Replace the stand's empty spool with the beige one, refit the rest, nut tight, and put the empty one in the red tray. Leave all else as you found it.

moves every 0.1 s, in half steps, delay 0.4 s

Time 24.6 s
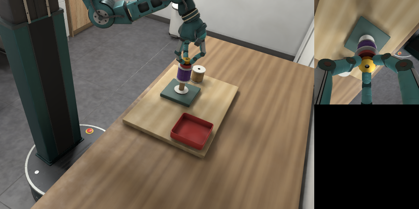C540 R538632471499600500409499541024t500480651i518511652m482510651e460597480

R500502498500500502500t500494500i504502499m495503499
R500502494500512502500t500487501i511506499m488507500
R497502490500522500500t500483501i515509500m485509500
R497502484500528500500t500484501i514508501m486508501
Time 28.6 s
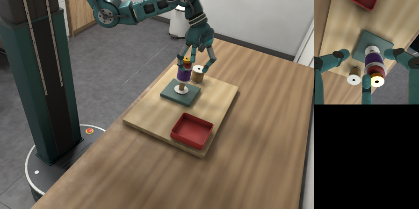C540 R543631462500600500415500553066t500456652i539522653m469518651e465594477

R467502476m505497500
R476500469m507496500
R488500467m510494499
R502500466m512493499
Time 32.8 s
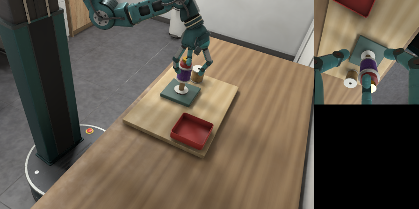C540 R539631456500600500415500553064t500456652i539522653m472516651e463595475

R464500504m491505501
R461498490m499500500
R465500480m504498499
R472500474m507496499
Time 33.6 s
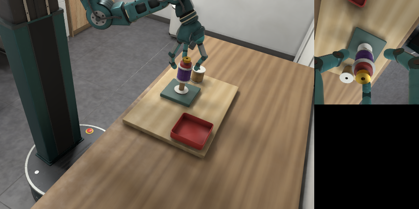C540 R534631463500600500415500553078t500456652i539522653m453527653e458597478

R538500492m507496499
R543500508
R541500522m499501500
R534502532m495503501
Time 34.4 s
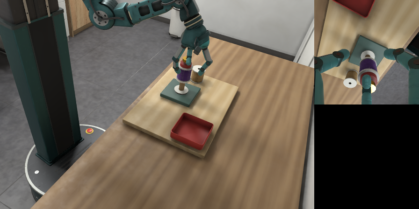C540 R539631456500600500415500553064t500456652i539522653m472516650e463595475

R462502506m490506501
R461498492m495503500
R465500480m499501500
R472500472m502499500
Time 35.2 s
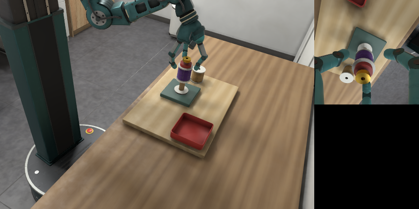C540 R534631463500600500415500553079t500456652i539522653m453527653e458597478

R538500492m509495499
R547500507m505497499
R545502521
R538502534m495503501
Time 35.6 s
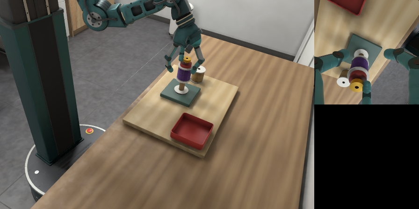C540 R532631457499600500415499552077t500456652i539522653m455526653e457598476

R525502543m492505502
R506502542m489507503
R488502533m489506502
R475500517m492504501
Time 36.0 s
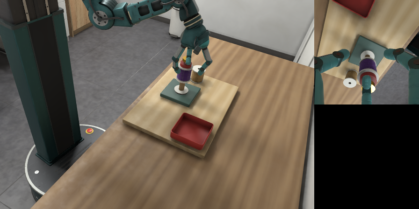C540 R539631456500600501415500553065t500456652i539522653m470517650e463595475

R468500502
R467500490m499501500
R467502480m502499500
R472500474m505497500
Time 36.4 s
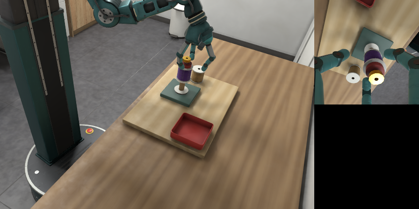C540 R541631464500600500415500553072t500456652i539522653m461522653e464595478

R482500469m507496499
R496500466m509495499
R512500467m508495499
R525500479m506497500
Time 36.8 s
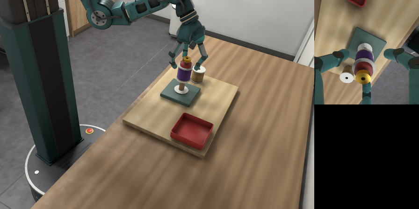C540 R534631463500600500415500553078t500456652i539522653m454527653e458597478

R534500496
R539500510
R537502522m497502500
R530502532m494504501
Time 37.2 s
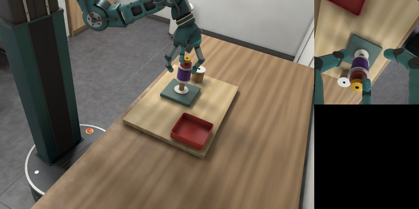C540 R532631456500600500415500553072t500456652i539522653m462522652e457598476

R518502539m491505501
R504502540m488507502
R488502533m489506502
R477500521m492504501
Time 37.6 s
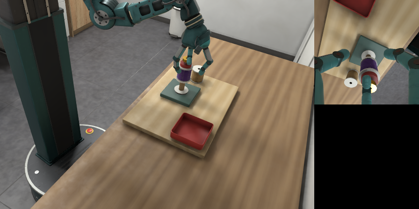C540 R540630456500600500415500553066t500456652i539522653m470517651e463595475

R471500512m499500500
R477500511m503498500
R491502517
R501500516
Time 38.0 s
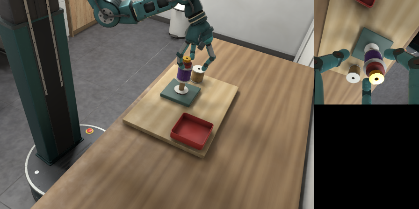C540 R542631464500600500415500553073t500456652i539522653m460523653e464595478

hold
hold
hold
hold
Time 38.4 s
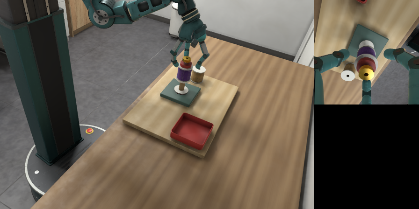C540 R537631466500600500415500553073t500456652i539522653m460523653e460597479

R501500514500514500500t500505500i495497499m505497499
R504500526500534500500t500511500i490494499m510494499
R503500524500558500500t500512500i489494500m511494500
R501500510500578500500t500512500i490494500m510494500
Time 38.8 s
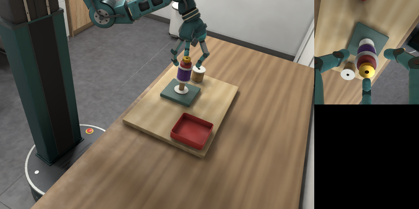C540 R537631468500600500415500553073t500456652i539522653m461523653e461596480

R500500502500590500500t500512500i490494500m510494500
R500498498500586502500t500512500i490494500m511494500
R502498498498554502500t500511500i490494500m511494500
R502498498498514500500t500502499i498499499m503499499
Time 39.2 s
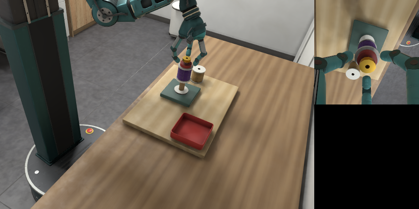C540 R538631471500600500425500566058t500463652i532519652m467519652e463595482

R500500500500458500500t500505496i493496495m507496495
R498502502502414500500t500511493i485491491m514492491
R498500500500394500500t500514493i481489490m518490490
R500498500500398498500i483490491m516491491
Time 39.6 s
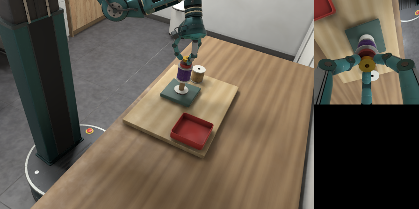C540 R537630471500600500476500597029t500478653i521512653m479512653e470591484

R500494500500434498500
R500490500
hold
hold
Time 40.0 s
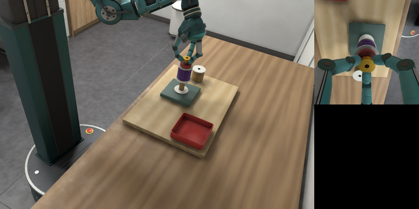C540 R537631471499600500434499575025t500480651i519511651m482511651e464595482

hold
hold
R500494500
R500488500
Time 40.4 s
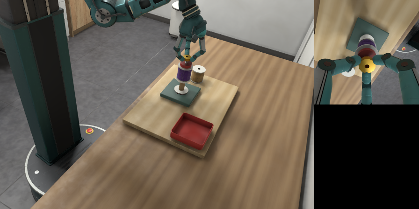C540 R538629471500600500415500553025t500480651i519511651m482511651e461596481

R500482500
R500482500
R500482500
R500484500
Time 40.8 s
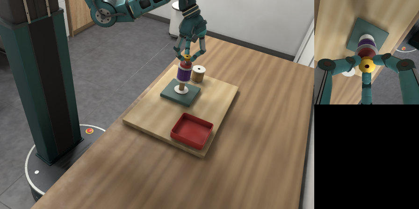C540 R538629471500600500415500553025t500480651i519511651m482511651e461596481

R500488500
hold
hold
R500500500
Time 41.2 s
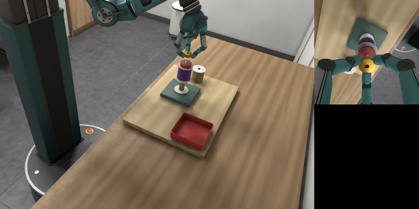C540 R538625471500600500415500553025t500480651i519511651m482511651e463596481

R498500498
R492496496i484489491
R483494491i484489491
R467502482i484489491
R450516473i484489491
R434534464i484489491
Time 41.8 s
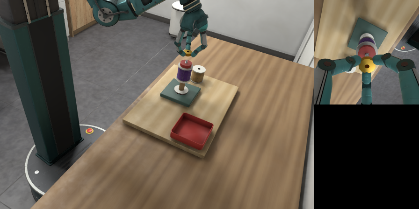C540 R537624471500600500415500553025t500480651i519511651m482511651e463595481

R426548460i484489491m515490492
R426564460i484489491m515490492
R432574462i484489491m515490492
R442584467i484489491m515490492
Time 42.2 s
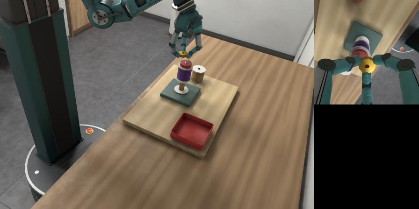C540 R533624469500600500415500553025t500480651i519511651m482511651e457598480

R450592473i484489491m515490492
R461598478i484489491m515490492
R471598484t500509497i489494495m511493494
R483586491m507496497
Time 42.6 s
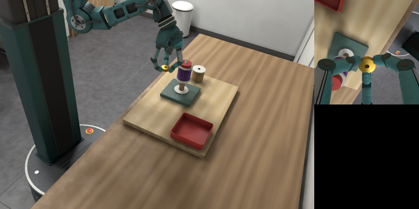C540 R516638459500600500415500553025t500480651i519511651m482511651e440603479

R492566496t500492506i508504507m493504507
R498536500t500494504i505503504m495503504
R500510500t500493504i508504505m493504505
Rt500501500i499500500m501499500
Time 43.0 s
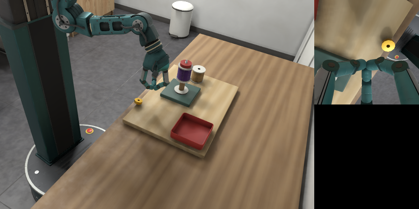C540 R507658454500600500415499553000t500491646i506504645m493504645e429604480

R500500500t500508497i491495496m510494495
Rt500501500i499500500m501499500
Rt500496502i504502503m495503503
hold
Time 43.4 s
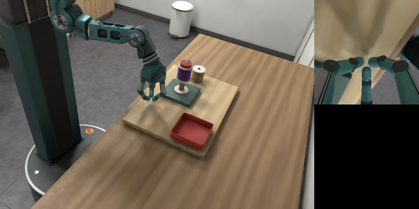C540 R506667454500600500415500553011t500485651i512507650m488507651e428604480

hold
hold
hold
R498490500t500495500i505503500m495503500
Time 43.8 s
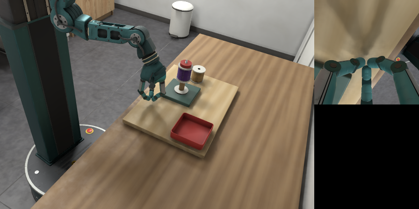C540 R506667454500600500415500553008t500487651i510506651m490506651e428604480

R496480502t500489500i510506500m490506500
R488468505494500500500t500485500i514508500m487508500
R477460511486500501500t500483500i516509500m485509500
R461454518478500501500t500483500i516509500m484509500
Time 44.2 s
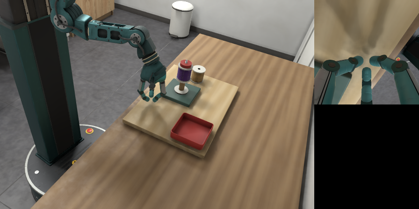C540 R506667454500600500415500553015t500484652i513508652m486508653e428604480

R443456525472500504500t500483500i516509500m484509500
R432462530468500504500t500483500i516509500m484509500
R424468535466500502500t500483500i516509500m484509500
R420476535464498502500t500485500i514508500m486508500
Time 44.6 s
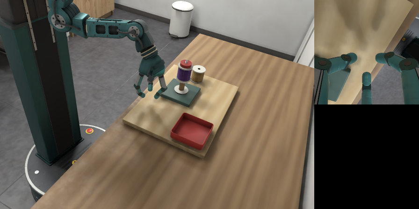C540 R504661455500600495416503553045t500468653i527515653m473515653e424604481

R418482535464498504500
R422486535466500504500
R426490532468500502500
R438494528474500502500
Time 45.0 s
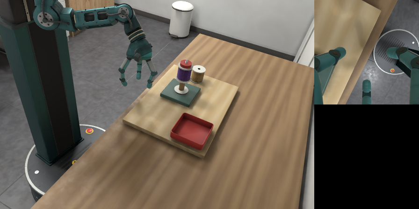C540 R490652461499596473415513552090t500446653i546527653m454527653e410603480

R449498521478502503500
R463500514484502503500
R477500511490500503500
R488500505
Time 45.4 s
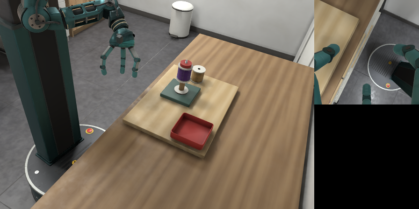C540 R474648467499586450415525546110t500437653i555532653m445532653e404601468

R496500502
R498500500500502502500
hold
R500502500t500504500i498499500m501499500
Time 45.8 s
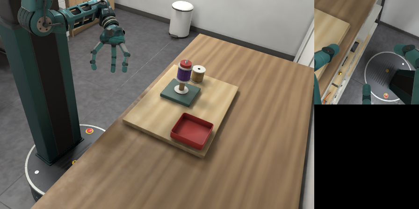C540 R466647470499580439415531542110t500436653i555532653m445532653e409600462

R496508504502502500500t500510500i493496500m506496500
R493516510506504498500t500512500i490494500m509495500
R487526517512506495500i490494500m510494500
R481538521516510495500t500505500i491495500m510494500
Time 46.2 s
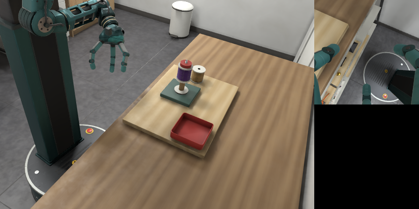C540 R465647470498579439415530543110t500436653i555532653m445532653e409601462

R472550528522516493500t500503500i496498500m504498500
R466558532526520492500t500503500i497498500m504498500
R460560532526522492500t500501500
R456560533526524494500t500505499i492495499m508495499
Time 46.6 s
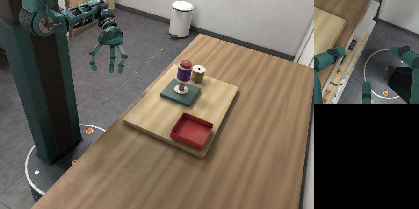C540 R463650472497582443416530546089t500448653i546526653m453527653e410601462

R454558529526526494500t500502500i499499500m501499500
R451554525526530494500
R451550523524532495500
R451548521522532497500
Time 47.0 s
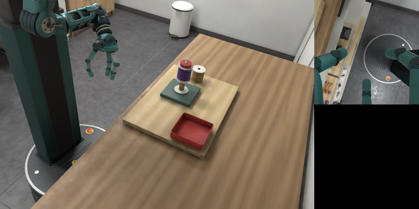C540 R456662479496590457425525561078t500451653i541524653m459524653e411600460

R451546517520532497500
R453542513518532499500
R452540509516534499500
R452538505514536499500
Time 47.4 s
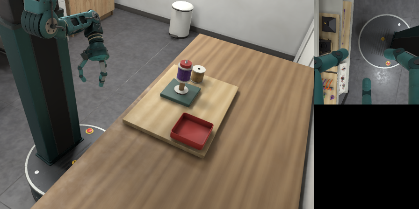C540 R446674485493597475440516579074t500453653i539523653m461523653e414600456

R452536503512536497500
R452532499510536497500
R454532495508536498500
R455530491506536500500
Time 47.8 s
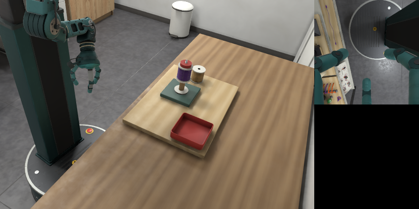C540 R436684488491599489461507592075t500453653i539523653m461523653e416599454

R457530488504536498500
R459528484502536498500
R461526480500536496500
R465524478500534496500
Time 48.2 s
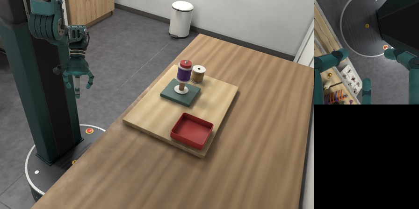C540 R426691488492600498486501599075t500453653i539523653m461523653e422599451

R471522482500528496500
R479518483498524496500
R485512489498516496500
R492506492498510498500
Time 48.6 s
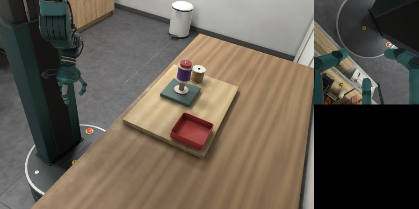C540 R417697485496600501513499599075t500453653i539523653m461523653e429598450

R496504496
hold
hold
hold
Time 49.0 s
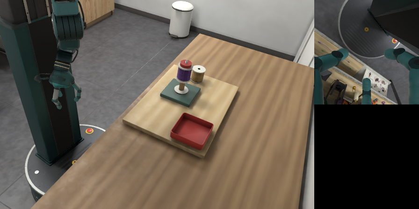C540 R413701481500600500530500595075t500453653i539523653m461523653e437598453

hold
R500504500
R500512500e500512498
R500520500e500522498
R500526500e502530496
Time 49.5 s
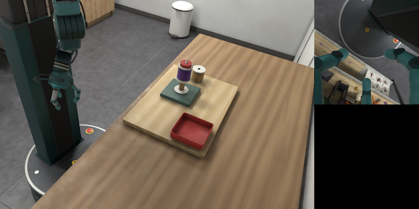C540 R412701480500600500532500595075t500453653i539523653m461523653e437599453

R500532500e502532498
R500538500e500538498
R500544500e500542500
R500550500e498546504
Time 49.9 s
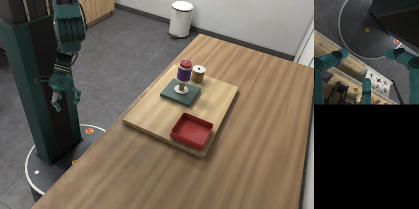C540 R412705480500600500532500595075t500453653i539523653m461523653e437601453

R500552500e498546506
R500550500e498544504
R500546500e498544502
R500542500e500542500
